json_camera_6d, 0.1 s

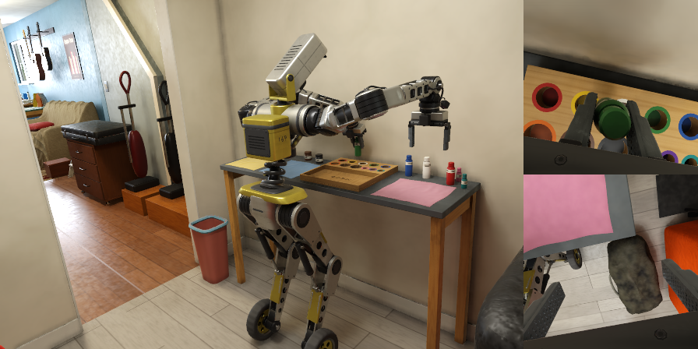R 592 -105 1396, 9 95 29, 70 14 -70, 110. L 487 -147 1977, 38 75 54, 69 15 -70, 31. Base. Camera 598, -9 -95 -29
{"right": {"position": [0.592, -0.105, 1.396], "rotation": [0.710, -0.267, 0.652, 0.698, 0.144, -0.701], "gripper": 0.110}, "left": {"position": [0.487, -0.147, 1.977], "rotation": [0.610, -0.641, 0.466, 0.695, 0.149, -0.704], "gripper": 0.031}, "base": [0.000, 0.000, 0.000]}

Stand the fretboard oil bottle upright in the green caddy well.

{"right": {"position": [0.592, -0.105, 1.396], "rotation": [0.710, -0.267, 0.652, 0.699, 0.145, -0.701], "gripper": 0.110}, "left": {"position": [0.520, -0.139, 1.940], "rotation": [0.609, -0.644, 0.463, 0.693, 0.147, -0.706], "gripper": 0.027}, "base": [0.000, 0.000, 0.000]}
